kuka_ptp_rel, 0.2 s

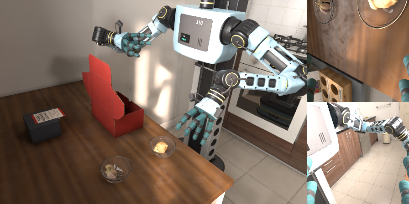R joints 30 36 -22 104 134 -94 37, 352 -80 333, -52 85 -7, 84 50 -20, 112, tips 19 -66 131, 19 66 131, -19 66 131, -19 -66 131. L joints -28 63 14 133 38 -62 38, 452 344 142, 64 1 -77, -77 0 -64, 112, tips 19 66 131, 19 -66 131, -19 -66 131, -19 66 131. Torso joints 660. Base. Camera 949 720 588, -57 -67 -48, -78 62 6

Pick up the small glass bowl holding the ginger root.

R: PTP_REL {A1 -0.28, A2 1.37, A3 0.67, A4 -0.04, A5 -0.75, A6 0.25, A7 0.12}
R: GRIP(107.5)
R: SET_thumb({thumb_x 0.0, thumb_y 6.9, thumb_z 0.0})
R: SET_index({index_x 0.0, index_y -7.0, index_z 0.0})
R: SET_middle({middle_x 0.0, middle_y -7.0, middle_z 0.0})
R: SET_ring({ring_x 0.0, ring_y 6.9, ring_z 0.0})
L: PTP_REL {A1 0.60, A2 -0.02, A3 -1.25, A4 0.24, A5 -0.92, A6 -0.11, A7 0.76}
L: GRIP(108.1)
L: SET_thumb({thumb_x 0.0, thumb_y -7.1, thumb_z 0.0})
L: SET_index({index_x 0.0, index_y 7.1, index_z 0.0})
L: SET_middle({middle_x 0.0, middle_y 7.1, middle_z 0.1})
L: SET_ring({ring_x 0.0, ring_y -7.1, ring_z 0.1})
